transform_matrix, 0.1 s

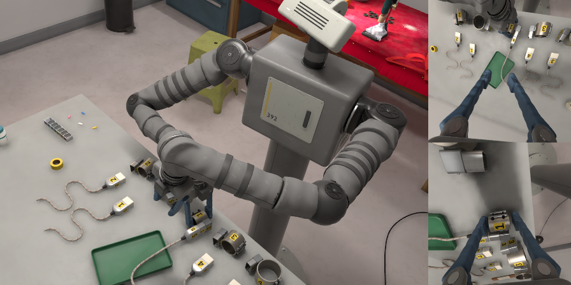R 347 -120 803, 5 16 -99, -95 30 0, 58. L 523 -111 1065, -12 -23 -97, 10 97 -24, 40. Camera 1060 340 1956, -62 -38 -69, -59 80 8
right matrix: -0.299 -0.953 0.052 0.347 -0.939 0.304 0.164 -0.120 -0.172 0.000 -0.985 0.803; gripper: 0.058
left matrix: -0.988 0.102 -0.116 0.523 0.126 0.966 -0.227 -0.111 0.089 -0.239 -0.967 1.065; gripper: 0.040

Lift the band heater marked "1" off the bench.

right matrix: -0.300 -0.952 0.053 0.347 -0.938 0.305 0.164 -0.120 -0.172 0.000 -0.985 0.803; gripper: 0.018
left matrix: -0.988 0.102 -0.116 0.523 0.126 0.966 -0.227 -0.111 0.089 -0.239 -0.967 1.064
